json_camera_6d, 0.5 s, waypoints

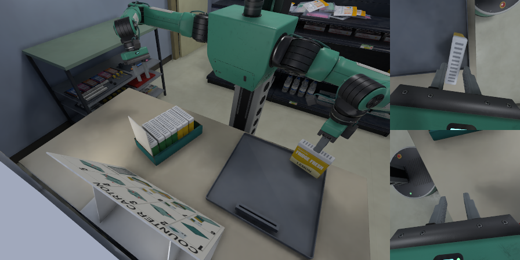R -240 -248 887, 23 84 48, -73 48 -49, 34. L 416 51 624, 0 70 71, 75 -47 46, 33. Base. Camera 617, -1 -70 -71
{"right": {"position": [-0.240, -0.248, 0.887], "rotation": [0.641, 0.241, -0.728, -0.731, 0.480, -0.485], "gripper": 0.034}, "left": {"position": [0.416, 0.051, 0.624], "rotation": [-0.659, -0.535, 0.528, 0.752, -0.471, 0.461], "gripper": 0.033}, "base": [0.000, 0.000, 0.000]}

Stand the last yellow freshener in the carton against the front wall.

{"right": {"position": [-0.240, -0.248, 0.887], "rotation": [0.641, 0.240, -0.729, -0.731, 0.479, -0.486], "gripper": 0.034}, "left": {"position": [0.413, 0.054, 0.630], "rotation": [-0.646, -0.544, 0.536, 0.763, -0.463, 0.451], "gripper": 0.044}, "base": [0.000, 0.000, 0.000]}
